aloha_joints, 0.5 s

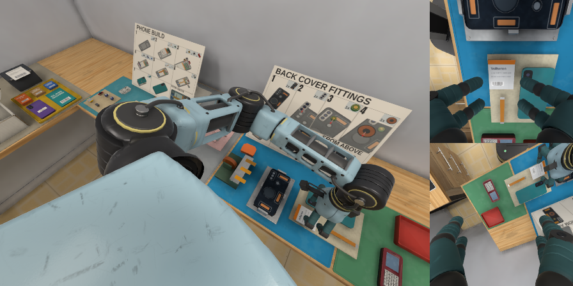R joints 106 31 -91 75 -79 101 135, 545 -165 331, 0 0 -100, 0 100 0, 112, tips 19 -66 131, 19 66 131, -19 66 131, -19 -66 131. L joints 65 19 -85 96 -114 89 100, 412 10 72, 0 1 -100, 91 41 0, 49, tips 19 32 116, 19 -32 116, -19 -32 116, -19 32 116. Torso joints 737. Base. Head 58 55. Camera 93 60 624, 30 49 -82, 85 -53 0
[1.130, 0.332, -1.486, 1.681, -1.991, 1.559, 1.753, 0.43, 0.019, 0.032, 0.116, 0.019, -0.032, 0.116, -0.019, -0.032, 0.116, -0.019, 0.032, 0.116, 1.849, 0.543, -1.583, 1.303, -1.375, 1.760, 2.348, 1.00, 0.019, -0.066, 0.131, 0.019, 0.066, 0.131, -0.019, 0.066, 0.131, -0.019, -0.066, 0.131, 0.737, 0.000, 0.000, 0.000, 1.012, 0.961]

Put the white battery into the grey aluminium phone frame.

[1.123, 0.335, -1.492, 1.684, -2.001, 1.549, 1.757, 0.44, 0.019, 0.033, 0.116, 0.019, -0.033, 0.116, -0.019, -0.033, 0.116, -0.019, 0.033, 0.116, 1.849, 0.543, -1.583, 1.303, -1.375, 1.759, 2.348, 1.00, 0.019, -0.066, 0.131, 0.019, 0.066, 0.131, -0.019, 0.066, 0.131, -0.019, -0.066, 0.131, 0.737, 0.000, 0.000, 0.000, 1.012, 0.961]
